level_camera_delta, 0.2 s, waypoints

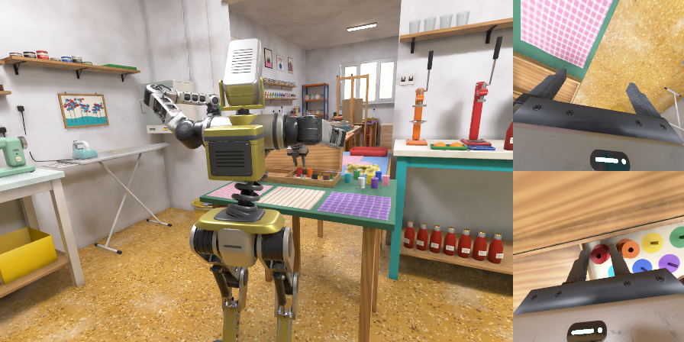R 232 322 1464, 20 91 38, 88 1 -47, 38. L -222 156 1369, 0 100 0, -97 0 25, 110. Base. Camera 399, -1 23 97, 100 5 0

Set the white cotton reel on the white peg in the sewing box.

R520482481500505500500 L500500500 B500500500
